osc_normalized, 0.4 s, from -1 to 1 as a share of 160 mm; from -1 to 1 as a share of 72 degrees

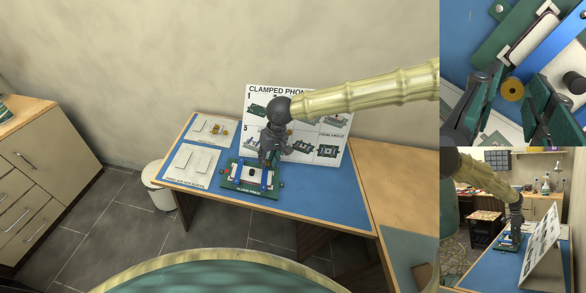R 596 -185 66, 0 -1 -100, -19 98 -1, 33. Base. Head 0 46. Camera 131 0 623, 70 0 -72, 0 -100 0

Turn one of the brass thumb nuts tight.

[0.004, -0.002, -0.002, 0.002, 0.000, 0.248, 0.70, 0.000, 0.000, 0.000, 0.000, 0.000]
